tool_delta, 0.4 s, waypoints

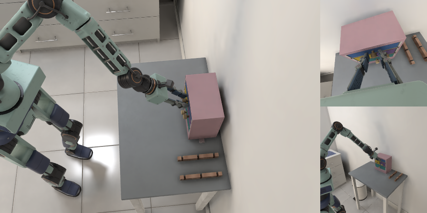R 79 1099 573, 68 73 7, 11 0 -99, 34. Base. Camera 2073, -1 90 44, 100 1 0

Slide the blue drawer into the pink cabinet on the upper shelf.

R484500472 B500500500
